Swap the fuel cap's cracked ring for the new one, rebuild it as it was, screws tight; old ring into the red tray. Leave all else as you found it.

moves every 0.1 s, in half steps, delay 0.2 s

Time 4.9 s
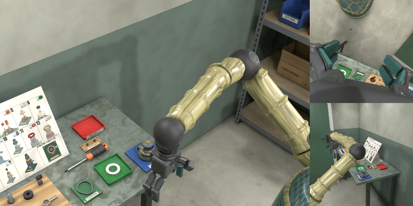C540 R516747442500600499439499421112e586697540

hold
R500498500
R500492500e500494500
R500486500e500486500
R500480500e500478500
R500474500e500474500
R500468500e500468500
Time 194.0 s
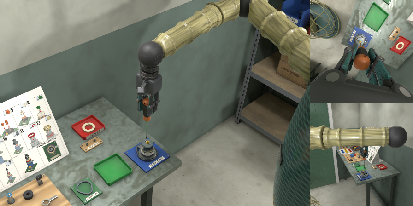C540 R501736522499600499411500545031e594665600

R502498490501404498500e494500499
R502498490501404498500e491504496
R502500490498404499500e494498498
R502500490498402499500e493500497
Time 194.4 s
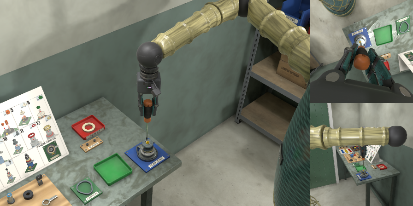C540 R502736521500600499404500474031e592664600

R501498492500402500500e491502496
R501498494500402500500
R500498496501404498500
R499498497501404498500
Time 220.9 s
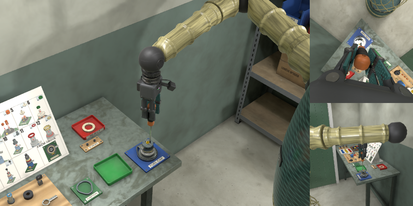C540 R504739520502600500488500401031e592659599

R501506498500472500500
R501510498
R501506498500526500500
R500502500500560500500
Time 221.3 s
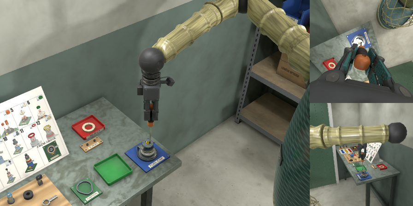C540 R505740519502600500506500400031e591660599

R500500500500582500500
R500500500502596501500e506506502
R500500500502600501500
R500500500502600501500
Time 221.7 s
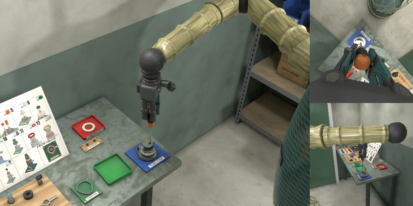C540 R504741520502600499451500413031e592660599

R500500500502598501500
R503500499501598503500e509506504
R503500499501600503500
R500500500500600500500
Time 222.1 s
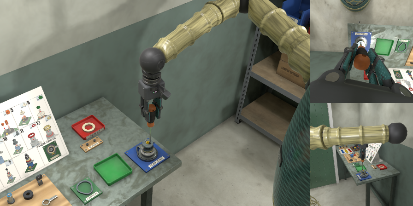C540 R505741520500600498402499479031e593661600

R500500500500600500500e502502501
R501500498502602501500
R501502498502602501500
R501500498502600501500e498504499
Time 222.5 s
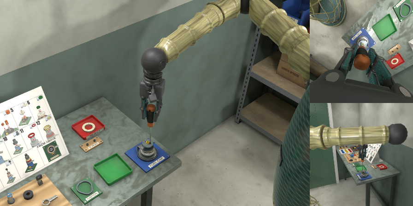C540 R505741520499600499415499553031e594661600

R501500498500600500500
R500500500500600500500
R501500498502600501500e497504501
R501500498502600501500
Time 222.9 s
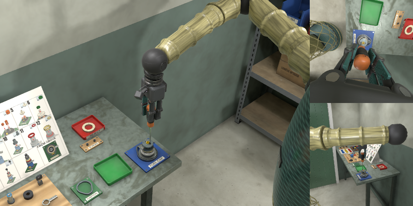C540 R505741520498600500466500594031e593661600

R501502498502600501500
R499502497502600501500
R498502499502598501500e497506501
R500502500500600500500
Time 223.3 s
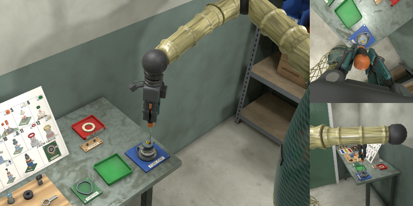C540 R505741519499600502539499592031e592661600

R500502500502600501500
R501502498502600501500e494504498
R499502497502600501500
R498502499502600501500
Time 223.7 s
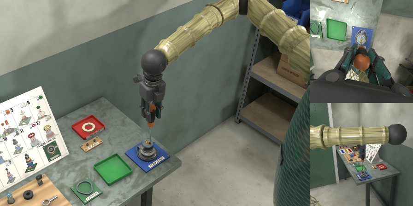C540 R505741519500600502592499540031e592662599

R498502499500574500500
R501502498502534501500
R501502498
hold
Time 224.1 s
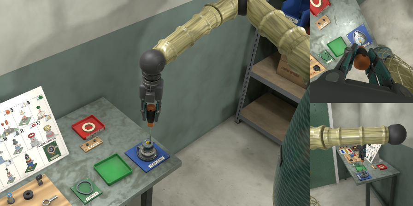C540 R505741519501600502599499488031e591662599

R500502500500498500500
R500498500500488500500e502508501
R501490498500472500500
R501488498500448500500
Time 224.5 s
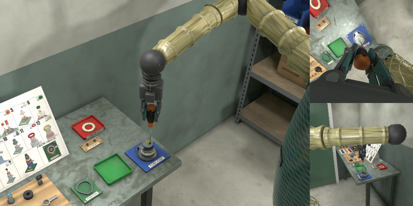C540 R505741519501600502600499494031e591663599

R501490498500420500500
R501496498500404500500
R501498498500402500500e506504502
R500500500501400498500
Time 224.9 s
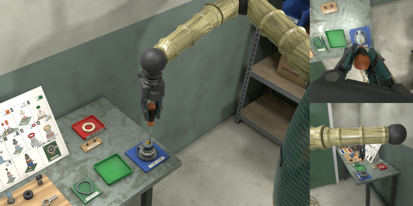C540 R505739519500600502585499552031e592661599

R502500501501400498500
R501498498498400499500
R501498498498400499500e507502503
R500498500500400500500
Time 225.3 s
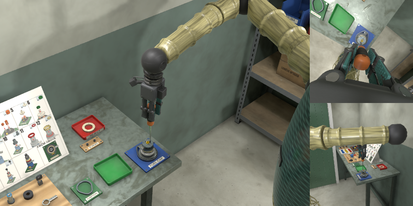C540 R505739519499600502535499594031e593661600

R500500500500400500500
R500500500498400499500e506498502
R500498500499400497500
R500498500500400500500e504502502
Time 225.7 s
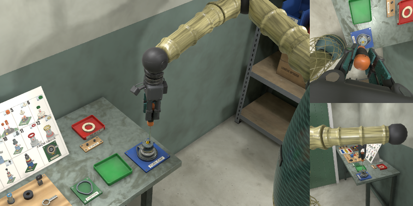C540 R505739520498600500453500588031e594661600

R501500498500400500500
R500500500500398500500
R498498499500398500500e498498499
R499498497501398498500
